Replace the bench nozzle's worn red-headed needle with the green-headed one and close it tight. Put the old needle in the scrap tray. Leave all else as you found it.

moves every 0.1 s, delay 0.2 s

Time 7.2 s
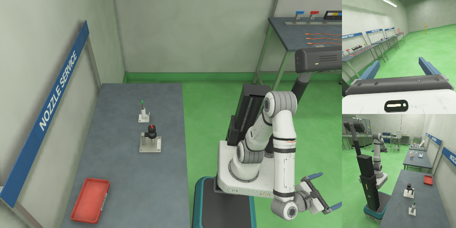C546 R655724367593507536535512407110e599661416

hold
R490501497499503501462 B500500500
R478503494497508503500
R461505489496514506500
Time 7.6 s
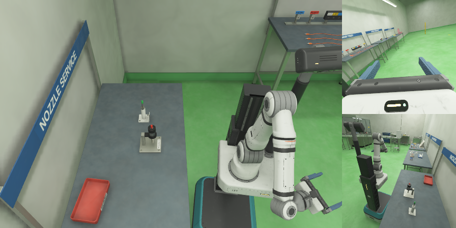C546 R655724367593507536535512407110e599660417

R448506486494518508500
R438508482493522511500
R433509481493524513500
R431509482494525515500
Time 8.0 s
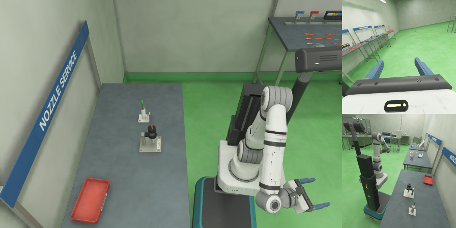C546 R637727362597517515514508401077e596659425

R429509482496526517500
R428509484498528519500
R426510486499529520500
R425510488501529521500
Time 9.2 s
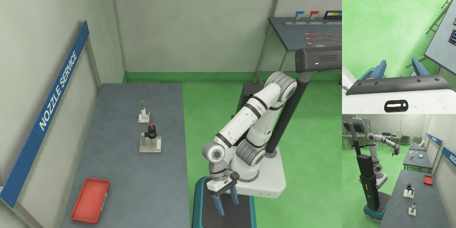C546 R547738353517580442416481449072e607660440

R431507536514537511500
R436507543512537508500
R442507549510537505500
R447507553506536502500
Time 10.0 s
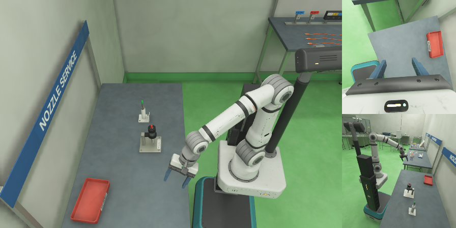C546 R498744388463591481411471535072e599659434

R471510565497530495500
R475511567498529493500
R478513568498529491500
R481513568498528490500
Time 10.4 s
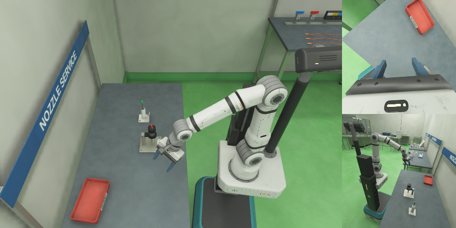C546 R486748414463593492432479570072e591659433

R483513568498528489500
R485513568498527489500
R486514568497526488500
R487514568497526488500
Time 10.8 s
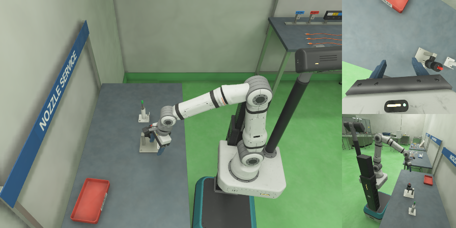C546 R479753441476597501462490592072e576662436

R488514566497525489500
R490513560498522490500
R491511551498519492500
R493508536499513494500
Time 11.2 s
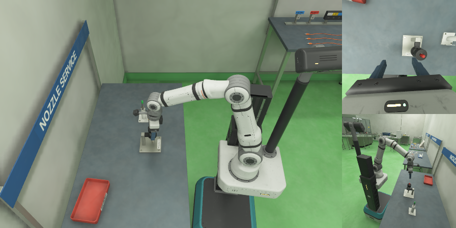C546 R474759468492600501495498600072e560667445

R496505522499508497500
R499502509
hold
hold
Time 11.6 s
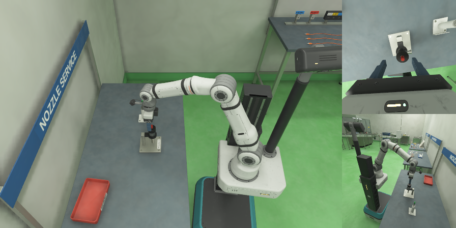C546 R471762482500600500512500599072e553672451

hold
hold
R502509502500501499488
R503520504
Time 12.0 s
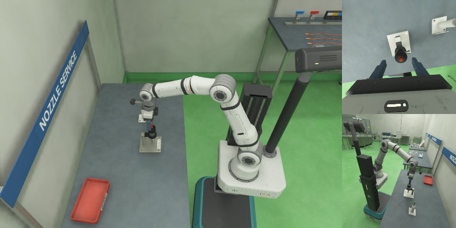C546 R471762482499600500512500599072e553671451

R503529504500501500500
R502530502
R501525501
R500518500
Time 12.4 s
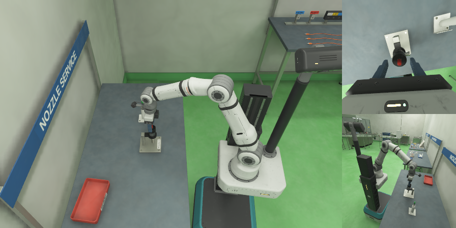C546 R472772483500600500513500599060e551673453

R500509500
hold
hold
R500500500500500500460
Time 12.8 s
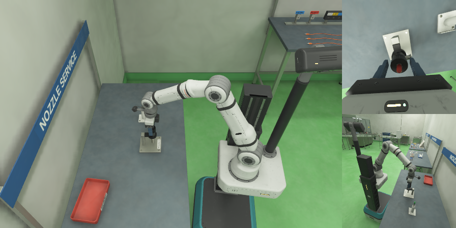C546 R472776483500600500513500599060e549674453

R500500500500500500460
R500500500500500500460
R500499500500500500460
R500499500500500500460
R500499499500500500490
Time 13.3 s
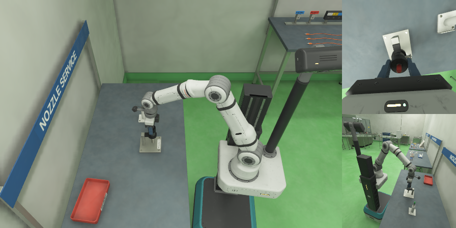C546 R472776483500600500513500599043e549674453

R500499499500500500490
R500499499500500500490
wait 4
R500499499500483500500
R500499499500465500500
R500499499500450500500
R500499499500443500500
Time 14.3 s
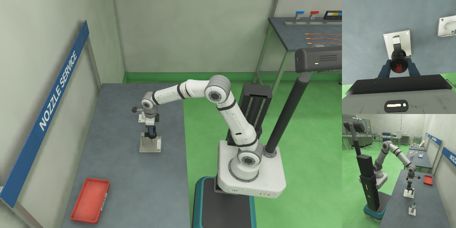C546 R472776483500600500490500600042e549674453

R500499499500439500500
R500499500500439500500
R500499500500439500500
R500499500500438500500
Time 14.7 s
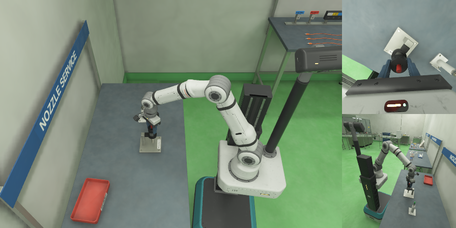C546 R472776483500600500420500561042e549674453

R500499500500438499500
R500499500500438499500
R500499500500439499500
R500499500500439499500
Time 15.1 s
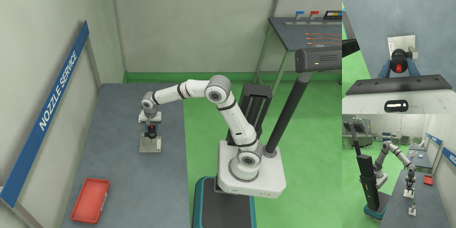C546 R472776483499600500402499479042e549674453

R500499500500438499500
R500499500500438499500
R500499500500438500500
R500499500500438500500
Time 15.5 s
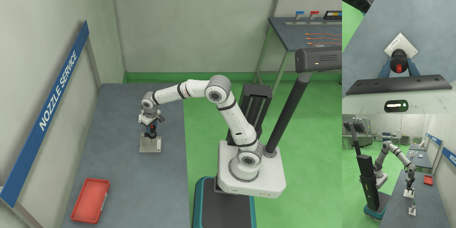C546 R472776483500600500453500412042e549674453

R500499500500438500500
R500499499500438500500
R500499499500439500500
R500500499500439500500
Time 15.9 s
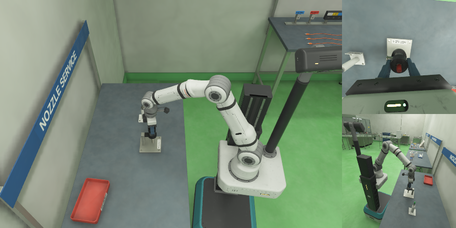C546 R472776483500600500537500407042e549674453

R500500499500438500500
R500500499500438500500
R500500499500438500500
R500500499500438500500
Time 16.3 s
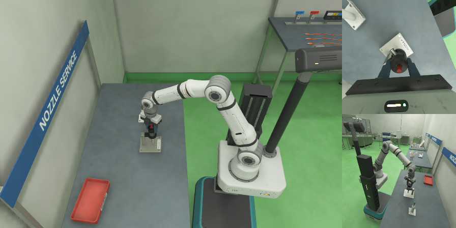C546 R472776483500600500595500467042e549674453

R500500499500438500500
R500500499500440500500
R500500499500446500500
R500500499500455500500
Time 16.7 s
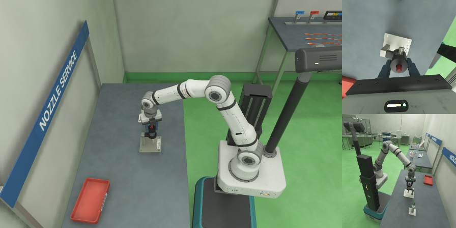C546 R472776483500600500586500550042e549674453

R500500499500472500500
hold
hold
hold
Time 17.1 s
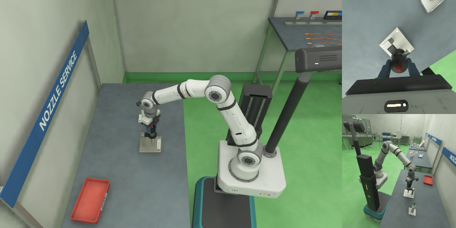C546 R472776483500600500557500582042e549674453

R500500499500500500510
R500500499500500500507
hold
hold
R500500500500510500500
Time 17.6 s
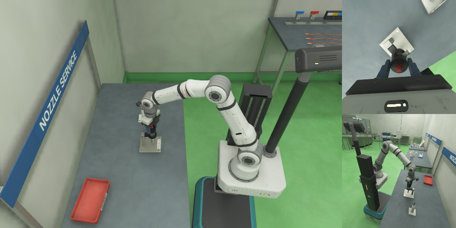C546 R472776483500600500557500582052e549674453

R500500500500526500500
R500500500500541500500
R500500500500552500500
R500500500500558500500
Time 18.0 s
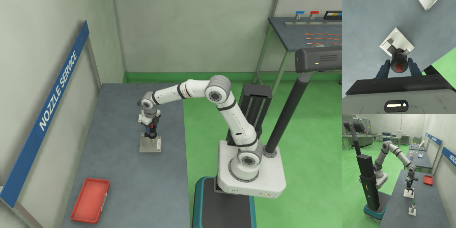C546 R472776483500600500574500567049e549674453

R500500500500561500500
R500500501500561500500
R500500500500561500500
R500500500500561500500
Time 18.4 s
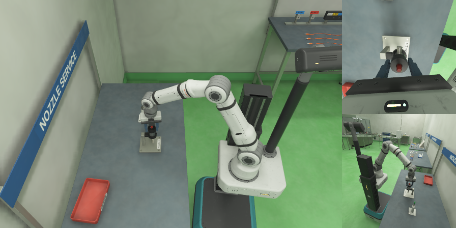C546 R472776483500600500600500492049e549674453

R500500500500561500500
R500500500500561500500
R500500500500561500500
R500500500500561500500
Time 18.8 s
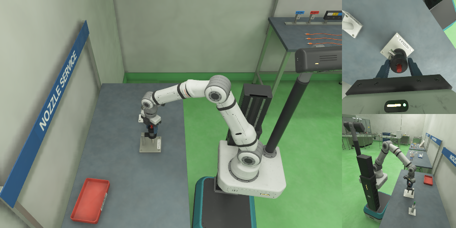C546 R472776483500600500559500420049e549674453

R500499500500561500500
R500500500500561500500
R500500500500561500500
R500500500500561500500
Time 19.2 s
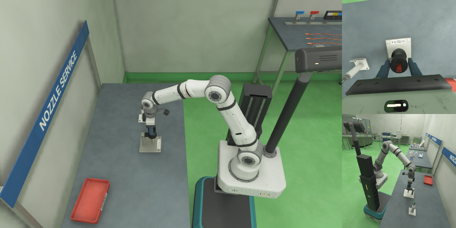C546 R472776483500600500478500402049e549674453

R500500500500561500500
R500500500500561500500
R500500500500561500500
R500500500500557500500
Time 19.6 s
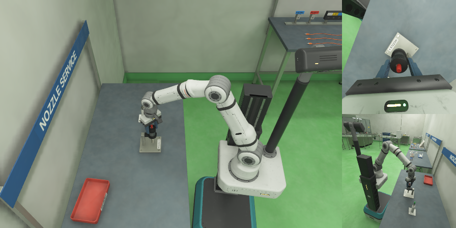C546 R472776483500600500412500453049e549674453

R500500500500550500500
R500500500500536500460
R500499500500518500460
R500499500500505500460
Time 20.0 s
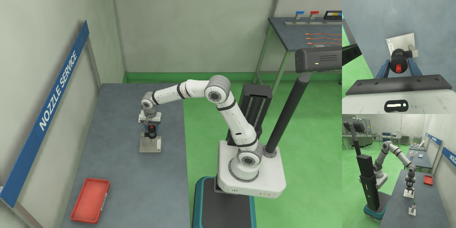C546 R472776483500600500403500526049e549675454

R499499500500500501460
R499499500500499501490
R499499500501499500490
R499499500501491500490
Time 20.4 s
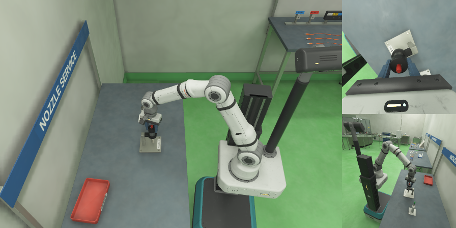C546 R472776483500600500406500535043e549675454

R499499500500475500500
R499499500500459500500
R499499500500447500500
R499499500500440500500
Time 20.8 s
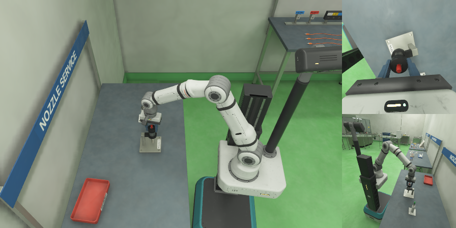C546 R472776483500600500400500505043e549675453

R499499500499438500500
R499499500499438500500
R500499500500438500500
R500499500500438500500
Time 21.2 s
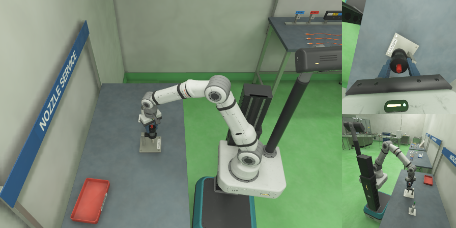C546 R472776483500600500429500429043e549675453

R500499500500438500500
R500499500500439500500
R500499500500439500500
R500499500500439500500
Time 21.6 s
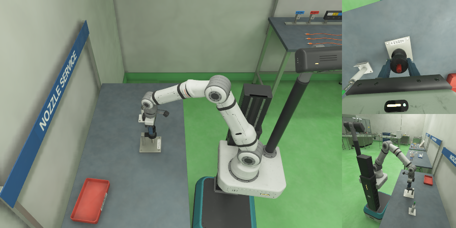C546 R472776483500600500508500400043e549674453

R500499500500439499500
R500499500500439499500
R500499500500439499500
R500499500500439500500
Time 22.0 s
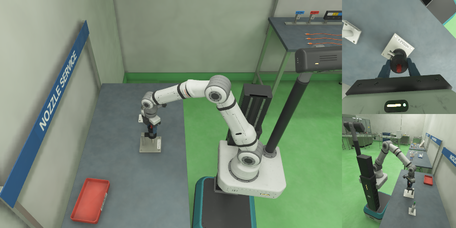C546 R472776483500600500580501441043e549674453

R500499500500439499500
R500500500500439499500
R500500500500439499500
R499500500500443499500
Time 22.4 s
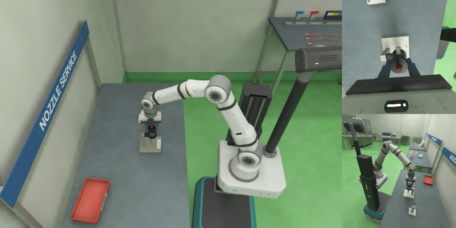C546 R472776483499600500598501522043e549674453

R499500500500450499500
R499500500500464499500
R499500500500482499500
hold
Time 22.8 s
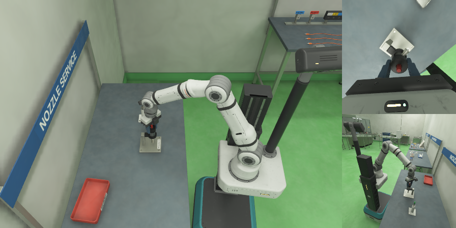C546 R472776483499600500561501579042e549674453

hold
R499500500500500500510
R499500500500500500507
hold
hold
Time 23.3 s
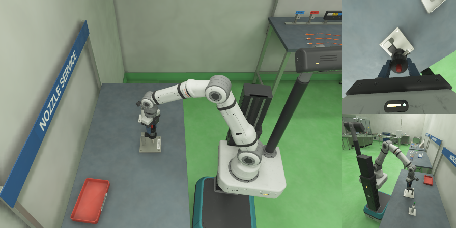C546 R472776483499600500557501582046e549674453

R501500500501503499500
R500500500500517500500
R500500500500533500500
R500499500500548500500
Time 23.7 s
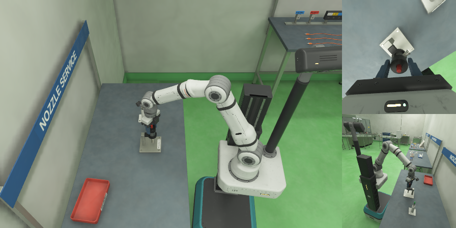C546 R472776483500600500560500580049e549674453

R500499500500556500500
R500500500500560500500
R500500500500561500500
R500500500500561500500
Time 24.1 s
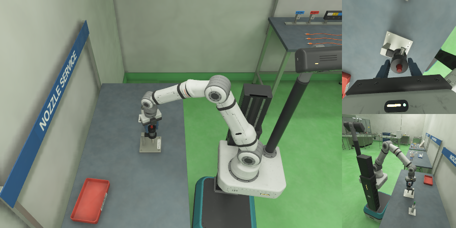C546 R472776483500600500597500524049e549674453

R500500499501561500500
R500500500500561500500
R500500500500561500500
R500500500500561500500
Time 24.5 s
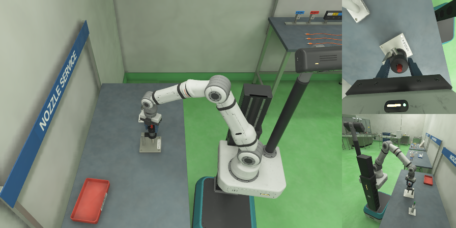C546 R472776483500600500582500442049e549674453

R500500500500561500500
R500499500500561500500
R500499500500561500500
R500500500500560500500
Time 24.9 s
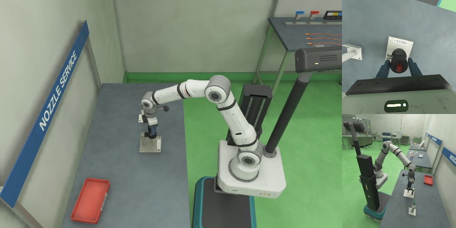C546 R472776483500600500510500400049e549674453

R500500499500560500500
R500500500500561500500
R500500500500561500500
R500500500500561500500
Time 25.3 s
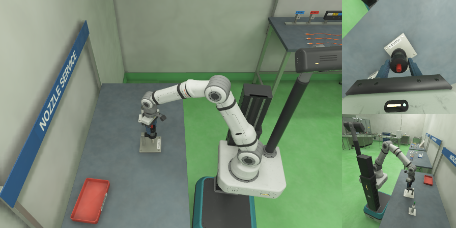C546 R472776483500600500432500427049e549674453

R500500500500560500500
R500499500501554500500
R500499500501544500460
R500500500500527500460
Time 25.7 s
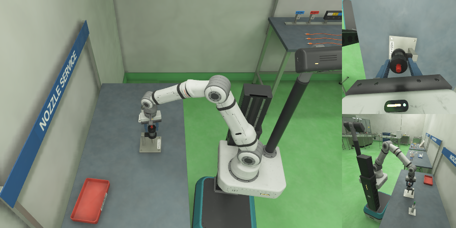C546 R472776483500600500400500503049e549675453

R500500500500511501460
hold
R499500500500500500490
R499500500500500500490
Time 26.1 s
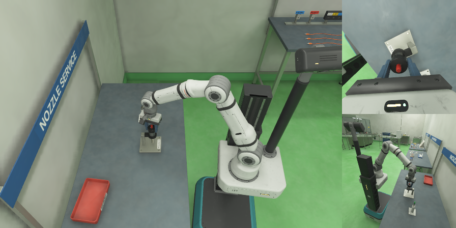C546 R472776483500600500406500535043e549674453

R499500500500497500490
R499500500500483500500
R499500500500466500500
R499500500500451500500
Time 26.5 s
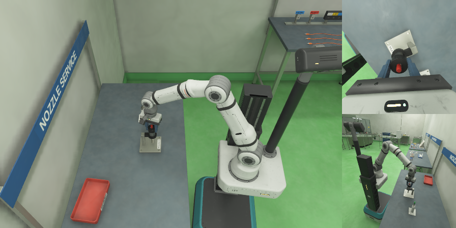C546 R472776483500600500404500527043e549674453

R499500500500443500500
R499500500500439500500
R499500500500438500500
R499500500500438500500
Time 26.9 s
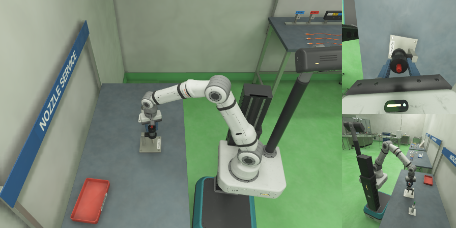C546 R472776483500600500411500455043e549674453

R499500500500438500500
R499500500500438500500
R499500500500438499500
R500500500500438499500
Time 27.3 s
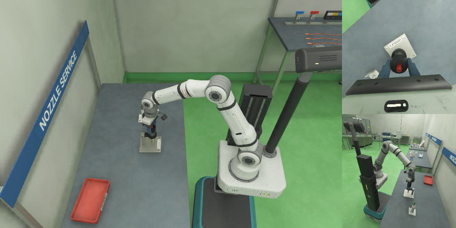C546 R472776483499600500475500403043e549674453

R499500500500438500500
R499500500500438500500
R499500500500439500500
R499500500500439500500
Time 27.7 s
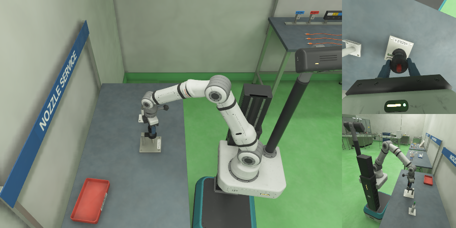C546 R472776483500600500557500418043e549674453

R499500500500439500500
R500500500500438499500
R500500500500438499500
R499500500500439499500
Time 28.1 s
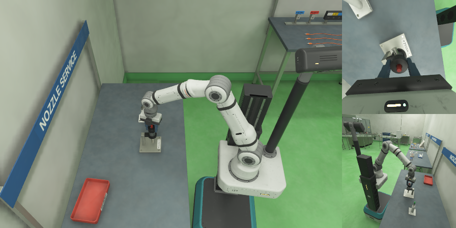C546 R472776483500600500599500490043e549674453

R499500500500441499500
R499500500500446500500
R499500500500455500500
R499500500500473500500
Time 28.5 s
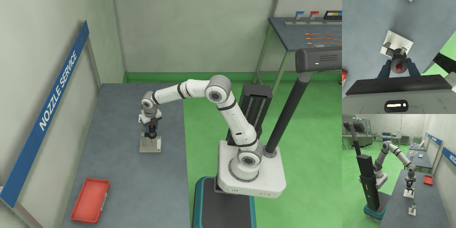C546 R472776483500600500575500566043e549674453

R499500500500489500500
hold
hold
R499500500500501500510
